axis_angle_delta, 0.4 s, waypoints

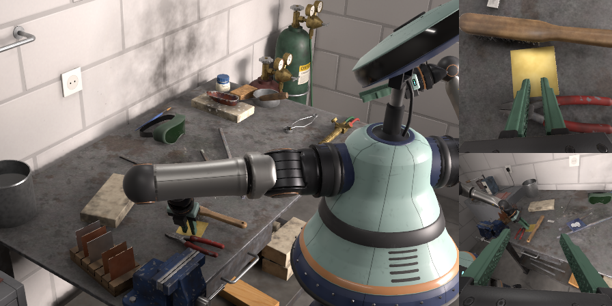R 389 -91 398, 17 91 -38, 90 -30 -32, 80. L 372 389 16, 40 -19 -90, -46 -89 -1, 16. Camera -1057 577 1107, 85 -18 -50, -18 -98 3

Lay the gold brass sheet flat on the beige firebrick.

right position: 0.0 0.0 0.0
left position: -1.1 -1.9 -0.3; rotation: -0.04 0.87 0.49 0.4; gripper: 1.6
